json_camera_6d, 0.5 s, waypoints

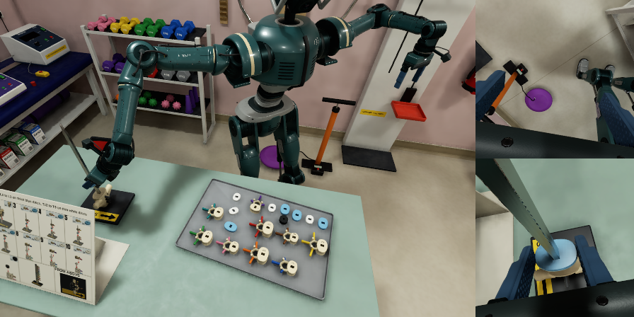R -495 71 881, -71 40 57, 18 -69 70, 47. L 718 -325 1105, -2 72 70, -87 33 -37, 110. Base. Camera 840, 2 -71 -70
{"right": {"position": [-0.495, 0.071, 0.881], "rotation": [-0.677, -0.604, -0.420, 0.176, -0.687, 0.705], "gripper": 0.047}, "left": {"position": [0.718, -0.325, 1.105], "rotation": [0.494, 0.613, -0.617, -0.869, 0.329, -0.368], "gripper": 0.110}, "base": [0.000, 0.000, 0.000]}

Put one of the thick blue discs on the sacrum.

{"right": {"position": [-0.497, 0.114, 0.922], "rotation": [-0.679, -0.602, -0.420, 0.172, -0.687, 0.706], "gripper": 0.042}, "left": {"position": [0.718, -0.325, 1.105], "rotation": [0.494, 0.614, -0.616, -0.869, 0.330, -0.368], "gripper": 0.110}, "base": [0.000, 0.000, 0.000]}
